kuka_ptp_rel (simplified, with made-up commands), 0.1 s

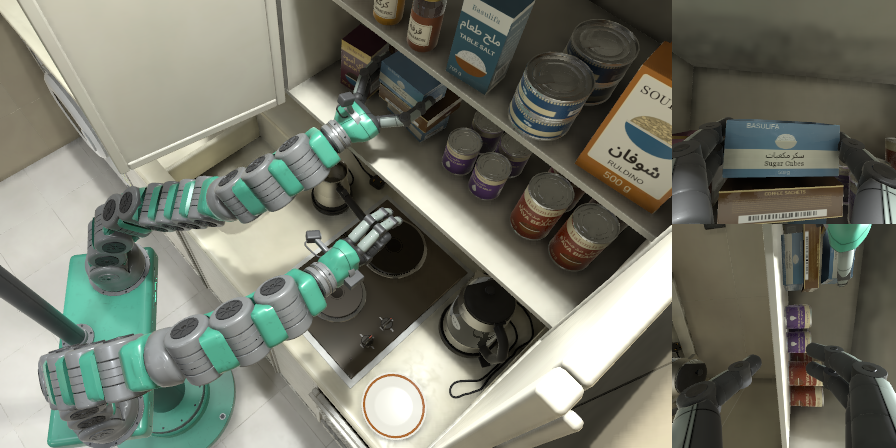R joints -16 5 12 12 30 15 -50, 765 -106 607, 82 56 -9, 8 5 100, 48, tips 0 -34 145, 12 32 146, -12 32 146. L joints 4 16 -14 -3 -59 19 137, 831 131 725, 85 43 31, 45 -89 -1, 104, tips 0 61 146, 12 -60 147, -12 -61 147. Camera 600 -548 1437, 8 49 -87, 99 -13 1

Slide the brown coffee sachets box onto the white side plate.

R: PTP_REL {A1 -0.77, A2 0.00, A3 -0.47, A4 0.07, A5 0.62, A6 -0.57, A7 0.71}
R: GRIP(48.3)
L: PTP_REL {A1 3.43, A2 -0.74, A3 -1.76, A4 -0.17, A5 3.01, A6 0.70, A7 -0.16}
L: GRIP(89.5)
